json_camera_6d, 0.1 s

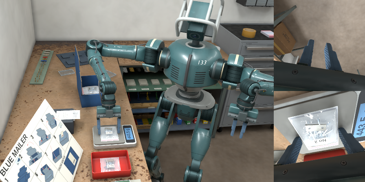R -133 192 1395, 0 98 18, 98 -3 19, 81. L 420 181 1229, -14 94 32, 92 24 -30, 24. Base. Camera 913, 6 -87 -50
{"right": {"position": [-0.133, 0.192, 1.395], "rotation": [-0.190, -0.178, 0.966, 0.982, -0.034, 0.187], "gripper": 0.081}, "left": {"position": [0.420, 0.181, 1.229], "rotation": [0.355, -0.254, 0.899, 0.924, 0.238, -0.298], "gripper": 0.024}, "base": [0.000, 0.000, 0.000]}

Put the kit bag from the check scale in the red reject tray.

{"right": {"position": [-0.133, 0.193, 1.396], "rotation": [-0.195, -0.181, 0.964, 0.981, -0.028, 0.193], "gripper": 0.077}, "left": {"position": [0.420, 0.181, 1.229], "rotation": [0.355, -0.255, 0.899, 0.924, 0.238, -0.298], "gripper": 0.024}, "base": [0.000, 0.000, 0.000]}
